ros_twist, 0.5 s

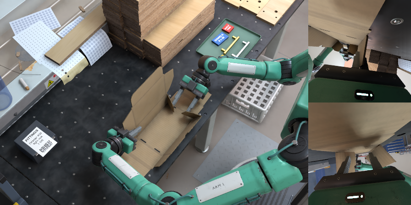R 535 62 896, 13 88 -46, -99 15 0, 58. L 635 245 910, -15 -91 -39, 99 -13 -8, 3. Base. Camera 168 876 2308, 28 -46 -84, -87 -50 -2

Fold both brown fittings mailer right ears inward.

right_twist: {linear: {x: -0.006, y: -0.032, z: 0.013}, angular: {x: 0.00, y: 0.00, z: 0.00}}
right_gripper: {position: 0.036}
left_twist: {linear: {x: 0.000, y: 0.000, z: 0.000}, angular: {x: 0.00, y: 0.00, z: 0.00}}
left_gripper: {position: 0.000}
cmd_vel: {linear: {x: 0.000, y: 0.000}, angular: {z: 0.000}}
